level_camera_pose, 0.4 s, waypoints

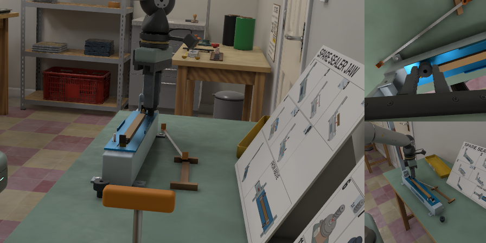R -51 258 1253, 0 100 -1, -33 -1 -94, 25. Base. Camera 360, 2 23 97, 100 -7 0
R487564563500600499467499406025 B500500500

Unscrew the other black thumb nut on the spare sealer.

R487564563500600500550500413000
